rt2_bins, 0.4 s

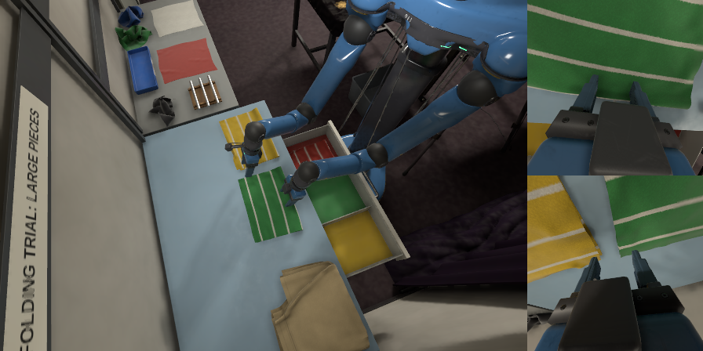R 651 -284 863, 29 -5 -96, 53 84 12, 59. L 625 -79 818, 26 -17 -95, -54 -84 0, 59. Base. Camera 923 110 1826, -28 -30 -91, -67 74 -4

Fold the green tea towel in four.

0 128 128 128 128 128 128 95 107 139 129 135 139 128 95 128 128 128
